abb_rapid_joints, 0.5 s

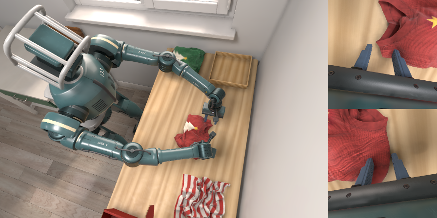R joints 80 4 -100 29 -72 72 -65, 620 -69 24, -3 24 -97, 100 -5 -4, 40. L joints 78 9 -91 32 -79 74 -70, 625 100 29, -2 -25 -97, -100 1 2, 44. Torso joints 358. Base. Camera 627 -311 1045, -25 37 -89, 94 29 -14
T_ROB_R: MoveAbsJ [79.9,3.7,-99.6,29.2,-71.9,72.0,-64.9], vmax, fine, tool0;
T_ROB_R: g_MoveTo 39.7;
T_ROB_L: MoveAbsJ [78.4,8.5,-91.4,32.4,-79.4,74.1,-69.6], vmax, fine, tool0;
T_ROB_L: g_MoveTo 44.1;
Set_torso [358.2];
Set_base [0.0,0.0,0.0];

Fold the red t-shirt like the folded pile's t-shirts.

T_ROB_R: MoveAbsJ [79.0,3.9,-99.9,29.7,-72.5,70.0,-64.8], vmax, fine, tool0;
T_ROB_L: MoveAbsJ [77.4,10.2,-91.9,35.8,-80.4,71.3,-67.8], vmax, fine, tool0;
Set_base [-0.1,0.0,0.0];
